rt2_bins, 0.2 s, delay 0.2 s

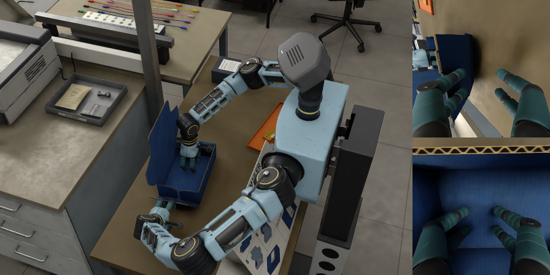R 488 -98 18, 0 0 -100, -12 99 0, 38, tips 19 -27 131, 19 27 132, -19 26 131, -19 -27 131. L 449 191 79, 9 -71 -70, -9 69 -72, 48, tips 19 32 131, 19 -32 131, -19 -32 131, -19 32 131. Base. Camera -106 1017 1491, 29 -62 -72, -92 -39 -4

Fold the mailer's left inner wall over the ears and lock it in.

0 128 128 128 128 128 128 173 128 129 127 128 127 128 128 128 127 128 128 128 130 110 136 133 128 128 145 128 128 128 128 128 129 128 128 128 128 128 128 128 128 128
